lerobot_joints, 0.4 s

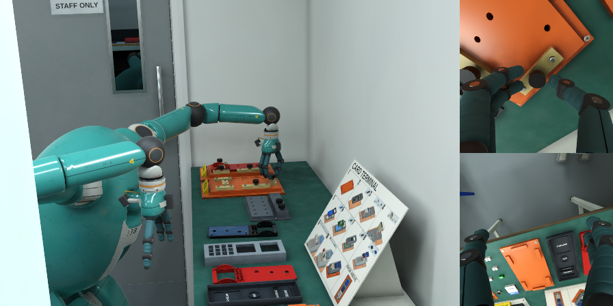R joints 122 120 -79 134 114 -93 -49, 326 -368 171, 0 1 -100, 0 100 1, 126, tips 0 -75 146, 12 74 147, -12 74 147. L joints 82 95 -63 62 -77 84 41, 495 620 59, 1 0 -100, 61 79 0, 33, tips 0 26 146, 12 -24 146, -12 -25 147. Torso joints 384. Base. Camera 726 -1563 720, -17 95 -25, 98 17 -4
{"right_j1.pos": 121.6, "right_j2.pos": 120.1, "right_j3.pos": -78.7, "right_j4.pos": 133.6, "right_j5.pos": 113.8, "right_j6.pos": -93.0, "right_j7.pos": -48.8, "right_grip.pos": 100, "right_thumb_x.pos": 0.0, "right_thumb_y.pos": -74.9, "right_thumb_z.pos": 145.6, "right_index_x.pos": 11.5, "right_index_y.pos": 73.6, "right_index_z.pos": 146.7, "right_middle_x.pos": -11.5, "right_middle_y.pos": 73.6, "right_middle_z.pos": 146.7, "left_j1.pos": 82.0, "left_j2.pos": 95.2, "left_j3.pos": -63.4, "left_j4.pos": 62.4, "left_j5.pos": -77.4, "left_j6.pos": 84.1, "left_j7.pos": 40.7, "left_grip.pos": 26, "left_thumb_x.pos": 0.0, "left_thumb_y.pos": 25.7, "left_thumb_z.pos": 145.9, "left_index_x.pos": 11.5, "left_index_y.pos": -24.3, "left_index_z.pos": 146.5, "left_middle_x.pos": -11.5, "left_middle_y.pos": -24.9, "left_middle_z.pos": 146.7, "t1.pos": 383.5, "forward.pos": 0.0, "left.pos": 0.0, "turn_left.pos": 0.0}

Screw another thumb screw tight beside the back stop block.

{"right_j1.pos": 121.6, "right_j2.pos": 120.1, "right_j3.pos": -78.7, "right_j4.pos": 133.6, "right_j5.pos": 113.8, "right_j6.pos": -93.0, "right_j7.pos": -48.8, "right_grip.pos": 100, "right_thumb_x.pos": 0.0, "right_thumb_y.pos": -74.9, "right_thumb_z.pos": 145.6, "right_index_x.pos": 11.5, "right_index_y.pos": 73.6, "right_index_z.pos": 146.8, "right_middle_x.pos": -11.5, "right_middle_y.pos": 73.6, "right_middle_z.pos": 146.8, "left_j1.pos": 84.9, "left_j2.pos": 95.3, "left_j3.pos": -67.5, "left_j4.pos": 62.2, "left_j5.pos": -76.3, "left_j6.pos": 83.5, "left_j7.pos": 94.1, "left_grip.pos": 21, "left_thumb_x.pos": 0.0, "left_thumb_y.pos": 23.1, "left_thumb_z.pos": 146.4, "left_index_x.pos": 11.5, "left_index_y.pos": -21.7, "left_index_z.pos": 146.4, "left_middle_x.pos": -11.5, "left_middle_y.pos": -21.7, "left_middle_z.pos": 146.7, "t1.pos": 383.4, "forward.pos": 0.1, "left.pos": -0.1, "turn_left.pos": 0.0}
